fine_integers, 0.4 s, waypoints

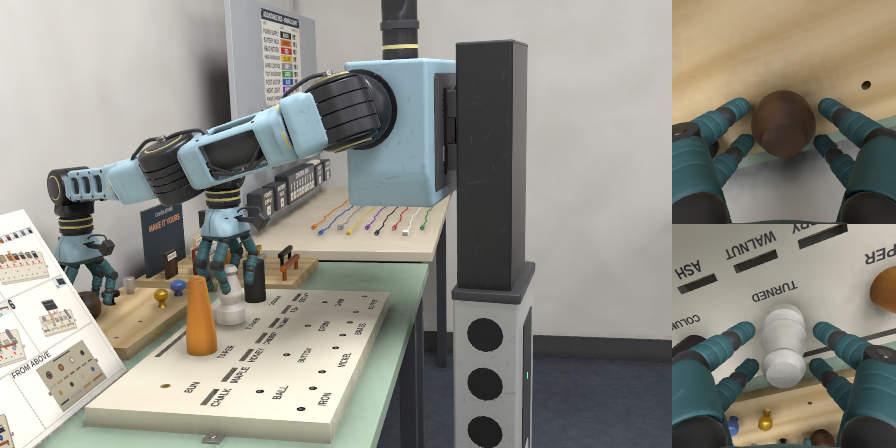R 334 141 907, 0 0 -100, 14 99 0, 47, tips 19 -31 131, 19 32 131, -19 31 131, -19 -31 131. L 624 182 855, 0 0 -100, 19 98 0, 56, tips 19 36 131, 19 -36 131, -19 -36 131, -19 36 131. Base. Camera -294 1181 1238, 37 -91 -19, -93 -37 -4
33380,14090,90652,-2192,-31311,45,4704,1910,-3146,13102,1857,3178,13058,-1857,3127,13060,-1857,-3149,13053,62385,18220,85491,-2974,-31261,-63,5616,1875,3595,13097,1857,-3641,13057,-1857,-3586,13094,-1857,3612,13086,0,0,0

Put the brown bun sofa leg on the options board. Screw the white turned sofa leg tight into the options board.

33399,14028,88866,-2199,-31329,10,4743,1907,-3165,13105,1857,3228,13058,-1857,3207,13056,-1857,-3224,13052,62409,18231,84999,-3171,-31299,-32,5579,1886,3583,13068,1857,-3608,13055,-1857,-3691,13090,-1857,3616,13086,-5,6,0
